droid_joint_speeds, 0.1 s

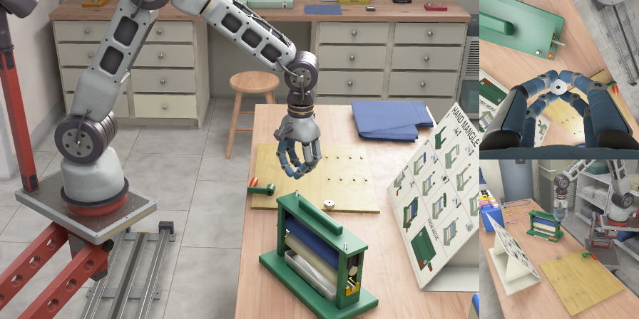R joints 60 23 104 0 53 -149, 548 -457 215, 0 0 -100, 2 100 0, 1, tips 19 -9 146, 18 8 146, -18 7 145, -18 -8 146. Torso joints 404. Base. Camera -551 -1165 947, 68 55 -47, 63 -78 -1

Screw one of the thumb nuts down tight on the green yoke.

[0.26, -0.03, -0.16, 0.02, 0.19, -0.90, 1.00, -0.007, -0.007, 0.011, 0.000, 0.000, 0.000, 0.000, 0.007, 0.010, 0.000, 0.000, 0.000, 0.000, 0.000, 0.000, 0.00]
